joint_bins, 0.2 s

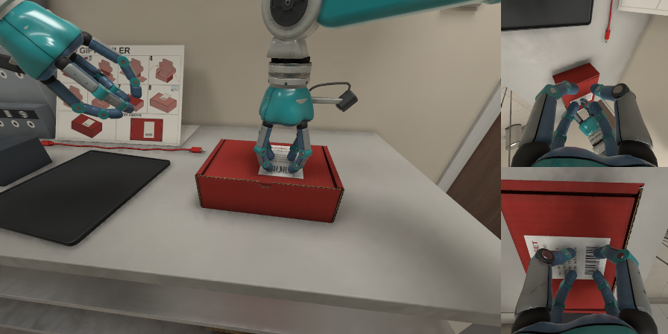R joints 84 21 -80 77 -94 81 120, 474 -16 886, 1 0 -100, -68 73 -1, 40, tips 0 -26 123, 27 0 123, 0 27 123, -26 0 123. L joints 65 83 -66 127 -101 44 100, 455 236 987, 44 -44 -79, 79 61 10, 28, tips 0 21 123, 21 0 123, 0 -21 123, -21 0 123. Torso joints 443. Base. Head 6 32. Camera 165 9 1058, 85 8 -52, 10 -100 0

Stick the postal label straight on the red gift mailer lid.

137 144 137 148 136 136 134 82 128 128 128 128 128 128 128 128 128 128 128 128 128 128 128 129 127 128 129 58 128 128 128 128 128 128 128 128 128 128 128 128 128 128 128 128 128 128
